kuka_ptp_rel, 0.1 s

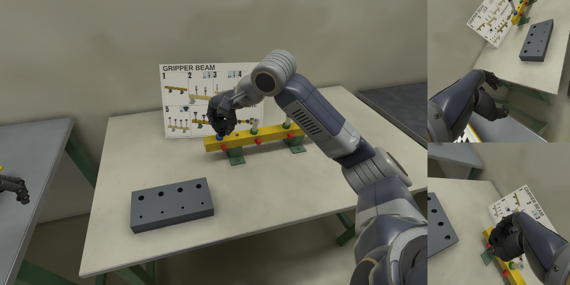R joints 40 71 -57 97 62 -85 12, 543 -141 231, 4 0 -100, 86 51 3, 28, tips 15 24 124, 24 67 124, 6 66 125, -10 43 56, -22 41 51. L joints 87 70 -65 97 94 -86 -34, 422 381 192, 0 0 -100, -77 64 0, 52, tips 15 -13 124, 24 -81 125, 6 -80 125, -10 -40 66, -21 -39 60. Torso joints 572. Base. Head -13 45. Camera 112 -18 616, 69 -16 -71, -23 -97 0

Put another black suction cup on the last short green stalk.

R: PTP_REL {A1 1.27, A2 1.54, A3 1.34, A4 -2.62, A5 2.29, A6 -0.26, A7 -3.14}
R: GRIP(13.2)
L: PTP_REL {A1 -0.06, A2 0.09, A3 0.06, A4 -0.05, A5 0.06, A6 -0.04, A7 0.04}
L: GRIP(52.1)
